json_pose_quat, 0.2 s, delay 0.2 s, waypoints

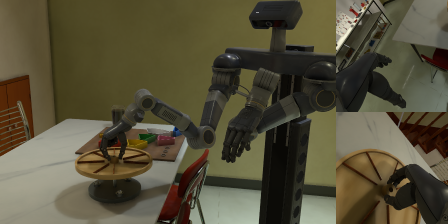R 632 -295 141, 0 0 -100, 80 -60 0, 24, tips 16 27 124, 24 66 125, 6 66 126, -10 43 56, -22 42 51. L 495 145 242, 0 0 -100, -100 -1 0, 96, tips 15 12 123, 21 -106 124, 4 -106 125, -12 -107 122, -28 -104 102. Base. Camera 1372 729 627, -68 -69 -25, -71 70 1
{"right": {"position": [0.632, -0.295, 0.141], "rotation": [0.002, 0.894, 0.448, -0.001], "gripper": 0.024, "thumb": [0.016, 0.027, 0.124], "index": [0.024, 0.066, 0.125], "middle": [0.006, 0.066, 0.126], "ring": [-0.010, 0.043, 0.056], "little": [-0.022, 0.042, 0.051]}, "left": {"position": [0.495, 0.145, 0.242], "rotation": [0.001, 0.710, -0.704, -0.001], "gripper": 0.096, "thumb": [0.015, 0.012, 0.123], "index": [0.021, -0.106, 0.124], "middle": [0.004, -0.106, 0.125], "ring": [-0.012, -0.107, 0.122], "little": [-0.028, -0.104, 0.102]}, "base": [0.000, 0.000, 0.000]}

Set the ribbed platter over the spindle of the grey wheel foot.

{"right": {"position": [0.633, -0.295, 0.127], "rotation": [0.007, 0.892, 0.451, -0.003], "gripper": 0.010, "thumb": [0.019, 0.054, 0.115], "index": [0.022, 0.053, 0.121], "middle": [0.005, 0.052, 0.120], "ring": [-0.011, 0.043, 0.055], "little": [-0.022, 0.042, 0.050]}, "left": {"position": [0.494, 0.144, 0.243], "rotation": [0.001, 0.707, -0.707, -0.001]}, "base": [0.000, 0.000, 0.001]}
